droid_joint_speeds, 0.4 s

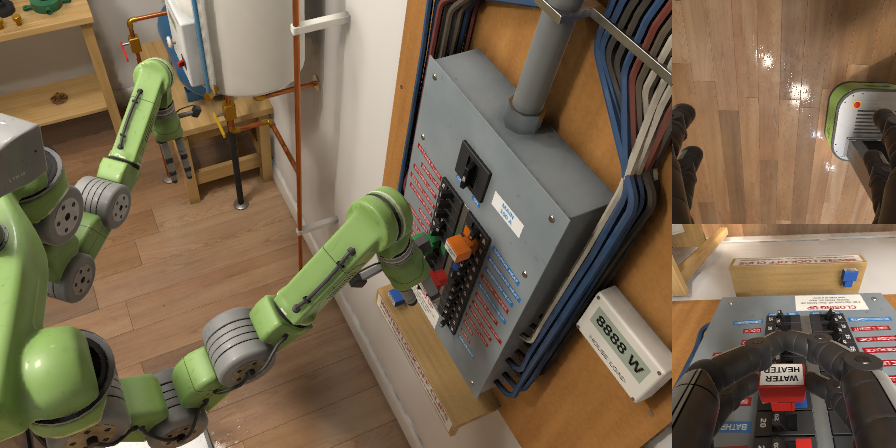R joints -1 40 79 19 111 158 23, 643 -189 1221, 37 -1 -93, 2 100 0, 0, tips 18 -3 145, 18 6 145, -18 21 146, -18 -26 146. L joints 48 -10 95 32 74 -164 116, 367 518 986, 0 0 -100, 0 -100 0, 126, tips 18 74 147, 18 -74 147, -18 -74 147, -18 74 147. Torso joints 683. Base. Camera 239 -660 2154, 28 55 -79, 91 -42 3

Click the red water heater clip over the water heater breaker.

[0.04, 0.42, -0.25, -0.21, 0.13, -0.13, 0.09, 1.00, 0.000, 0.000, 0.000, 0.000, 0.000, 0.000, 0.000, 0.000, 0.000, 0.000, 0.000, 0.000, 0.00, -0.01, -0.06, 0.07, -0.02, 0.03, -0.02, 0.00, 0.000, 0.000, 0.000, 0.000, 0.000, 0.000, 0.000, 0.000, 0.000, 0.000, 0.000, 0.000, 0.014, 0.000, 0.000, 0.000]
